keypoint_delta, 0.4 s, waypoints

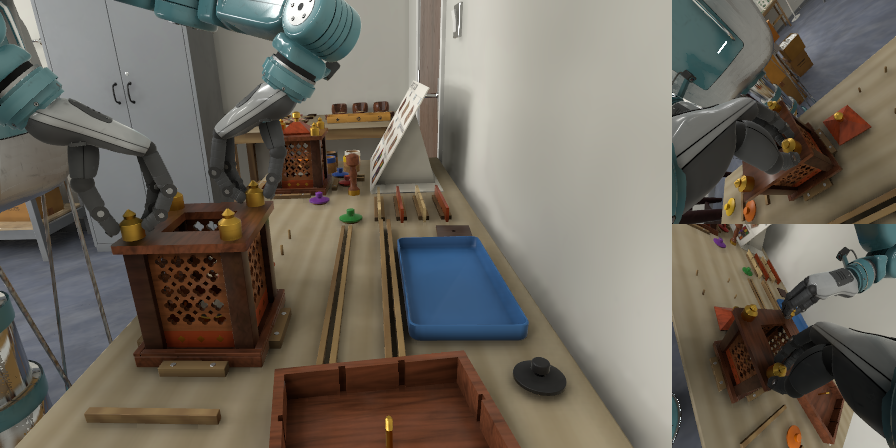R -237 152 462, 1 100 0, 88 0 47, 21, tips 15 28 124, 24 65 126, 6 64 125. L -116 152 565, 0 100 0, 100 0 -4, 21, tips 15 -29 124, 25 -65 126, 6 -65 126. Base. Camera 1153, -2 34 94, 100 5 0

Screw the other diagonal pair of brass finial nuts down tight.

R501501500527499474472500525t500499500i500502500m500502500 L500501501488500536510500464t500502500i500498500m500498500 B500500500
